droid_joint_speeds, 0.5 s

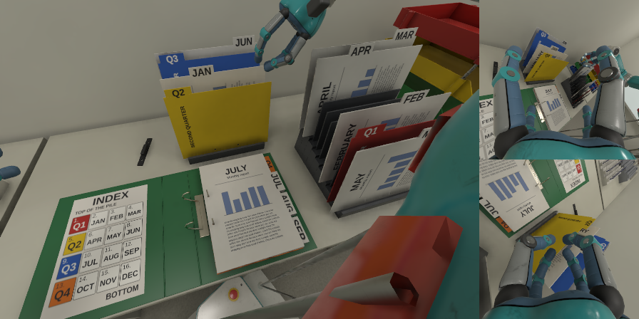R joints 3 58 -6 111 85 -68 25, 402 -341 1040, 30 57 -77, 96 -18 23, 20, tips 0 -17 123, 16 0 123, 0 17 123, -16 0 123. L joints 23 43 -41 102 -63 30 -72, 450 90 1075, 31 -93 -18, 6 -17 98, 126, tips 0 73 123, 73 0 123, 0 -73 123, -73 0 123. Torso joints 626. Base. Head -40 52. Camera 133 -48 1214, 47 -40 -79, -64 -77 0

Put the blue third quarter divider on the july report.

[0.73, 0.04, -0.33, -0.90, -0.04, -0.40, -0.86, 0.84, 0.000, 0.000, 0.000, 0.000, 0.000, 0.000, 0.000, 0.000, 0.000, 0.000, 0.000, 0.000, 0.00, 0.00, 0.00, 0.00, 0.00, 0.00, 0.00, 0.00, 0.000, 0.000, 0.000, 0.000, 0.000, 0.000, 0.000, 0.000, 0.000, 0.000, 0.000, 0.000, 0.000, 0.000, 0.000, 0.000, 0.00, 0.00]
